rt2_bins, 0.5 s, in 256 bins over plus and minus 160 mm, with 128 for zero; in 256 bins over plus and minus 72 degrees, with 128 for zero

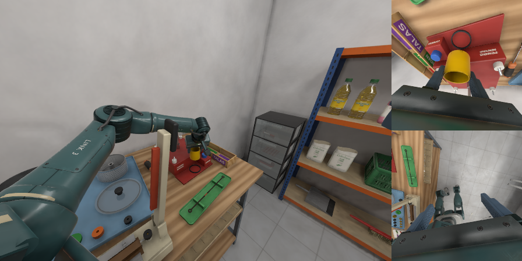R 369 -193 1306, 0 0 -100, 0 -100 0, 110. L 643 291 977, 38 32 -87, -64 77 1, 55. Base. Head 25 25. Camera 113 39 1367, 82 38 -42, 42 -91 0

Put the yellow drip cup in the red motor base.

0 128 128 128 128 128 128 0 128 127 106 128 128 128 151 128 128 128 128 128
